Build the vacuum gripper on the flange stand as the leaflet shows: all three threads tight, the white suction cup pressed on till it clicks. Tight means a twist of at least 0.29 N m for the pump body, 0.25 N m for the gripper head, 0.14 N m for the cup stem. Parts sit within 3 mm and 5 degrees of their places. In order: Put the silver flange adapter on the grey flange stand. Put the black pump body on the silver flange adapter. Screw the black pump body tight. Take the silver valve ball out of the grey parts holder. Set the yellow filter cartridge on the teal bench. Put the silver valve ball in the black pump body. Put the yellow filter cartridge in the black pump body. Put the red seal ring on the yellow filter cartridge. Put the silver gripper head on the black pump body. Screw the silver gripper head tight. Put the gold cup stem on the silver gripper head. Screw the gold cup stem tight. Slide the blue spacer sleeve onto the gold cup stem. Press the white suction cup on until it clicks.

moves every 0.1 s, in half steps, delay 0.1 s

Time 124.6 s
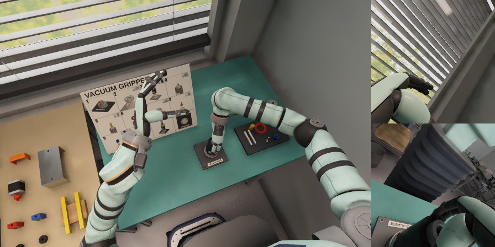C564 R540709327500600500470500405049t513507604i518568605m503570606e602652314 L498603316587488548550532419081t513510603i518411604m503411605e448676240

R500498502500600500500
R500498502500600500500
R502498504502600500500
R502498504502600500500
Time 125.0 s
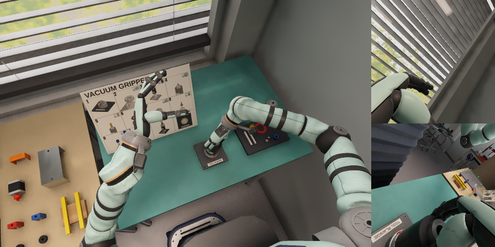C564 R539709327501600499412501452049t513508605i518569605m503571606e620655310 L498603316587488548550532419081t513510603i518411604m503411605e448676240

R504498504502598502500
R504500504502598502500t499512499i499487499m500491498e537510478
R504500504500598500500
R506498504500600500500
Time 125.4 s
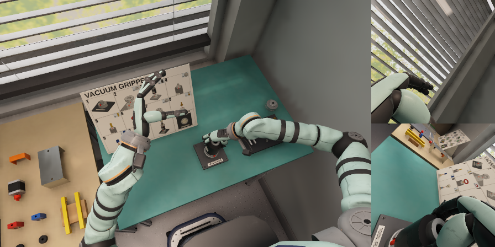C564 R538709327500600499403500525049t514509605i518570605m504571605e631656305 L498603316587488548550531419081t513510603i518411604m503411605e448676240

R506500504502602500500
R508500504502600498500t497512499e461566474
R508498504502600498500
R508500502502602498500
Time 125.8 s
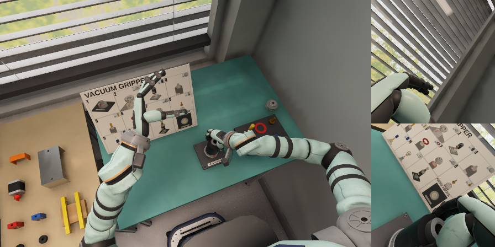C564 R538709327499600498448501585049t515508605i519569605m504570605e627667300 L498603316587488549550531419081t513510603i518411604m503411605e448676240

R510500502502602496500
R510498502502600496500t495513499i499488499m500493499
R510498500502600496500
R508496500502598498500e350570383
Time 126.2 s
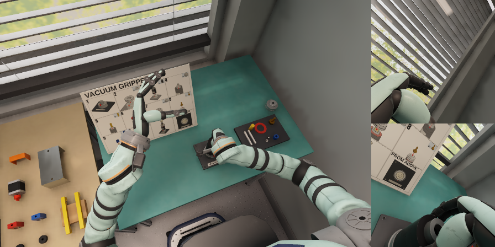C564 R538709328498600499523501597049t515506605i519567606m504568605e608683291 L497604316587488549550531419081t513510603i518411604m503411605e448676240

R508498498502586496500t495516498i498491499m500496499e355540389
R510498494502572494500e380506417
R508498494502544496500e428494453
R508498494500516496500e473496483
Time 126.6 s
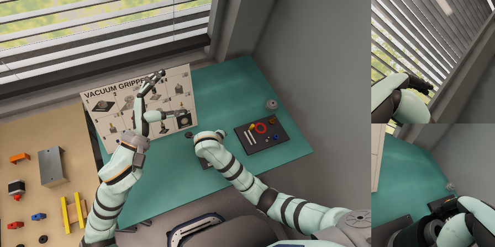C564 R538709329499600500574501567049t513506605i519567606m504568605e578692269 L497603316587488548550531419081t513510603i518411604m503411605e448676240

hold
hold
R508498494500498498500t498514499i498493499
R508498494500492498500t499506500i499497500m500498500
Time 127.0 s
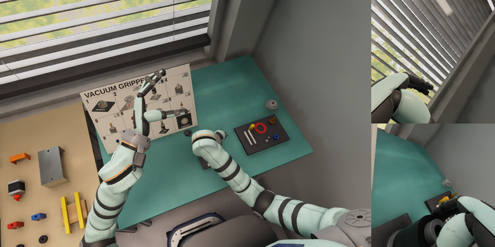C564 R539709329500600500576500565049t513506605i519567606m504568605e574692267 L498604316587488548550531419081t513510603i518411604m503411605e449676240

R506498496500478500500t499500500i500501500m500501500
R506498496500458500500t499499500
R506496498500432500500t498498500i500501500m500502500
R502496498500410500500t498498500i500502500m500503500e637474596
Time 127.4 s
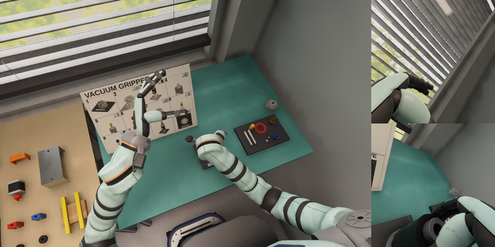C564 R539709328499600501559500581053t514504605i519569606m504569605e581693270 L498603316587488548550531419081t513510603i518411604m503411605e448676240

R500500498498400498500t499496500i500504500m500504500
R504500498496398498500
R504498498498398500500t499500500m500503500
R502496496498400500500t500502500i499503500
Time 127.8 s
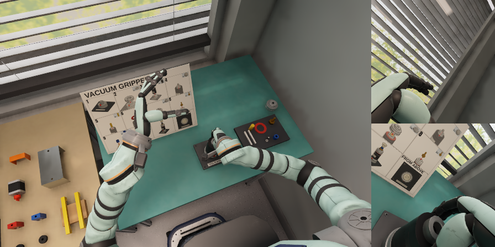C564 R539709328500600501488499599061t513500605i519573606m504573605e611683291 L498604316587488549550531419081t513510603i518411604m503411605e448676240

R502496494498400500500m500502500
R502496494498398500500t500502500
R502496498498398502500
R502496500498400502500
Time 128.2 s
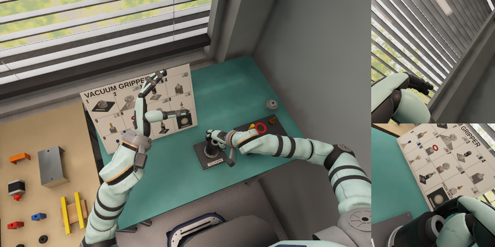C564 R539709327501600500422501563061t513502605i518576606m504575605e629667299 L498603316587488549550531419081t513510603i518411604m503411605e448676240

R502498500498400500500
R502498500498400500500
R502496498498400502500e465488522
R502494498498400502500
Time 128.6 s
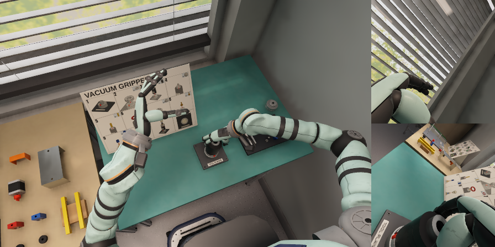C564 R539709328501600500400501492061t513503605i518576606m504576605e630655306 L498603316587488549550531419081t513510603i518411604m503411605e448676240

R502496498498400500500
R502496498500400500500
R500496498500398500500
R500496496500400498500
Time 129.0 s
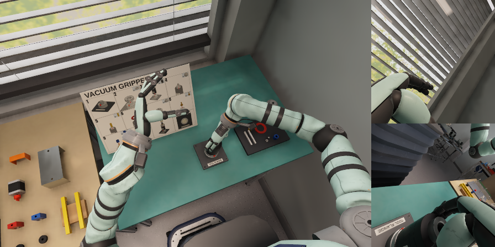C564 R540709327499600500434499425061t513503605i518576606m504576605e618655311 L498603316587488549550531419081t513510603i518411604m503411605e448676240

R502496498500400498500
R502498498502402498500
R500498498502414498500
R502496500502432498500
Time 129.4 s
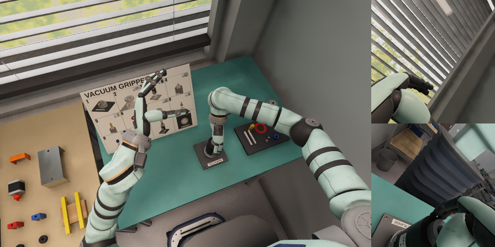C564 R540709327499600499502499400061t513503605i518576606m504576605e599652314 L498603316587488549550531419081t513510603i518411604m503411605e448676240

R502496500502460498500
hold
hold
hold
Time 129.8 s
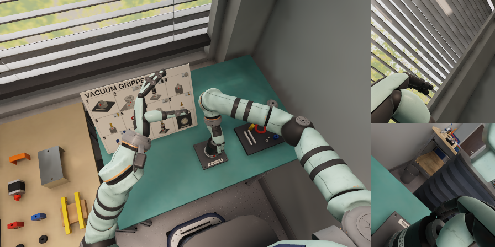C564 R540709328500600500527500404061t513503605i518576606m504576605e591650314 L498603316587488549550531419081t513510603i518411604m503411605e448676240

Rt500502500i500499500m500497501
Rt500505500i500496500m500495501
Rm500495500
Rt500505500i500497500m500495500
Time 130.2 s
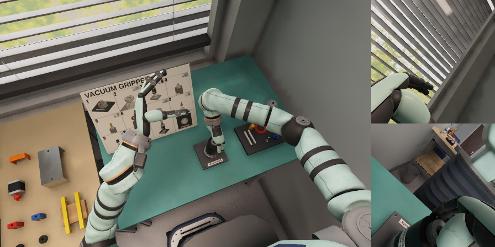C564 R540709328500600500526500404055t513505605i518573606m504572606e591650314 L498603316587488549550531419081t513510603i518411604m503411605e448676240

Rt500499500i500496500m500495500
Ri500496500m499500500
Ri500496500
Ri500496500
Rt500501500i500500499m500499500
Rt500506500i500497499m501497499
Rt500512499i499493499m501496499
Rt500514499i499491499m500495499
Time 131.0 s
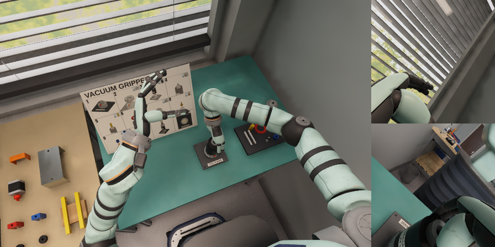C564 R540709328500600500526500404051t513506605i518568605m503570605e591650314 L498603316587488549550531419081t513510603i518411604m503411605e448676240

R502496498500502500500
R502496496500520500500t501514499i500489499m500493499
R502496496500544500500
R502496496500570500500
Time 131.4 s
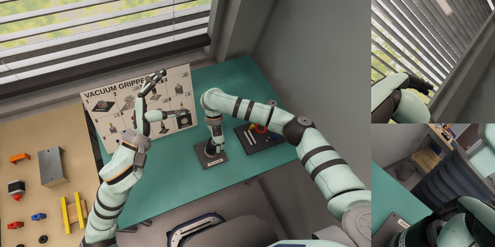C564 R540709328501600500515500401049t513507604i518567605m503569605e593650314 L498603316587488548550531419081t513510603i518411604m503411605e448676240

R500498498500590500500i499491499
R500498500500598502500
R502496500500600502500
R502498502500600500500
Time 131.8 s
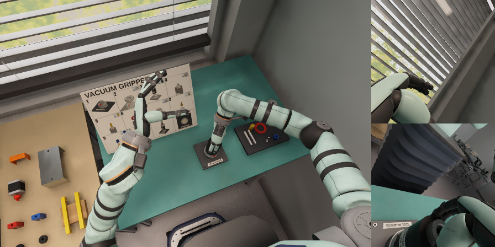C564 R539709327501600500449500414049t513508604i518568605m503570605e607654313 L498603316587488548550532419081t513510603i518411604m503411605e448676240

R500498502500600500500
R502498502502600502500
R504498504502600502500i499488499
R504498504500598502500
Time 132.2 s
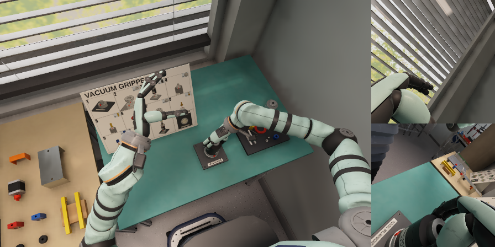C564 R539709327501600500404501473049t514509605i518569605m503571605e625656308 L498603316587488548550531419081t513510603i518411604m503411605e448676240

R504498504500598502500
R504498502500600500500t498511499m500491499
R506498502500600500500
R506498504502600500500e477562475
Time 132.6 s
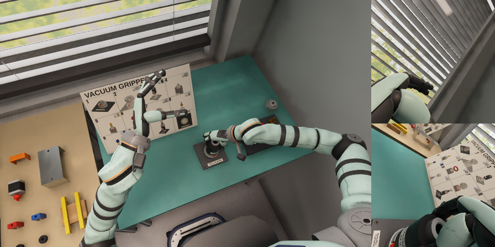C564 R538709327500600499412501547049t515509605i518570605m504571605e632657304 L498603316587488548550531419081t513510603i518411604m503411605e448676240

R508498504502602500500
R508498502502602498500t496512499m500492499
R508498502502600498500
R508498502502600498500
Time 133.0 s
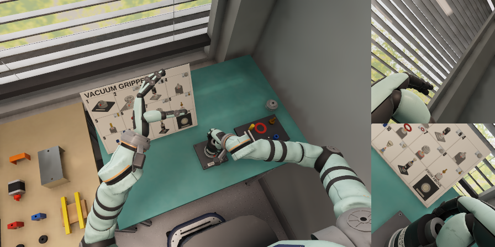C564 R538709328499600499469501595049t516508605i519569606m504570605e623671299 L498603316587488548550531419081t513510603i518411604m503411605e448676240

R510498502502600496500
R510498500502600496500
R508496500502598498500t494515498i499490498m500495499e348568377
R508498498502586498500e355536387
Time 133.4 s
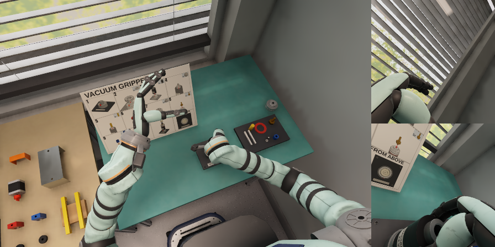C564 R538709329498600500544501590049t515505605i518566605m504567605e599688285 L498604316587488549550531419081t513510603i518411604m503411605e448676240

R510498494500568496500i499493499m500497499e386504423
R508498494502538496500e436494461
R508498494502512496500e479496487
hold
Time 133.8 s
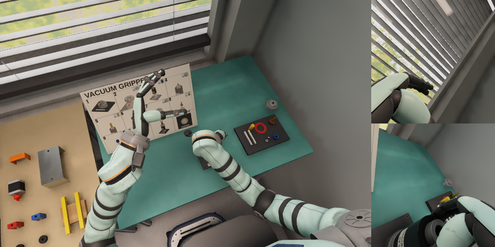C564 R538709329499600500576500565049t513506604i519567605m504569605e575692268 L497604316587488549550531419081t513510603i518411604m503411605e448676240

hold
R508498494500498498500t498512499i499493499
R508498496500492498500t499504500i500498500m500499500
R508496496500478500500t499499500i500501500m500501500e537506522
